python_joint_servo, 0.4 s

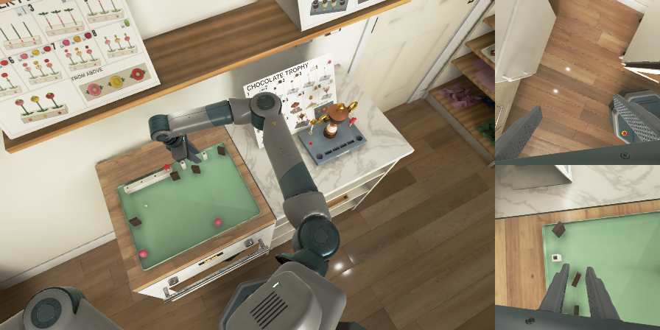R joints 94 46 -94 93 -90 106 3, 605 -370 1012, -17 -25 -95, -69 72 -7, 30. L joints 100 -7 90 92 80 91 95, 560 554 1071, 0 0 -100, 0 -100 0, 128. Torso joints 734. Base. Camera 119 8 2063, 25 -38 -89, -85 -52 -2
right.servo_j([1.640, 0.807, -1.643, 1.623, -1.576, 1.849, 0.059])
right.gripper.move(0.030)
left.servo_j([1.741, -0.117, 1.570, 1.600, 1.404, 1.585, 1.656])
left.gripper.move(0.128)
torso.move(0.734)
base.move(0.000, 0.000, 0.000)

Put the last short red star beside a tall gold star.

right.servo_j([1.674, 0.531, -1.787, 1.263, -1.548, 1.786, -0.287])
left.servo_j([1.742, -0.117, 1.570, 1.600, 1.403, 1.586, 1.656])
